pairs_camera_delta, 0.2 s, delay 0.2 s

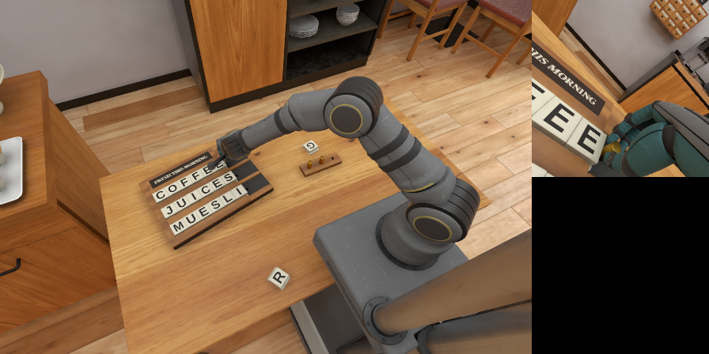R -128 -61 934, -1 53 85, -41 -78 48, 7, tips 13 30 104, 21 49 105, 5 49 105. Base. Camera 794, 0 -55 -84

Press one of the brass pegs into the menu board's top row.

position x=-1 y=-1 z=-1 rotation rx=-0.1 ry=+0.0 rz=-0.1 grip=-7 thumb thumb_x=+0 thumb_y=+0 thumb_z=-1 index index_x=+1 index_y=+0 index_z=+0 middle middle_x=+0 middle_y=+0 middle_z=+0 | base forward=+0 left=+0 turn_left=+0.0
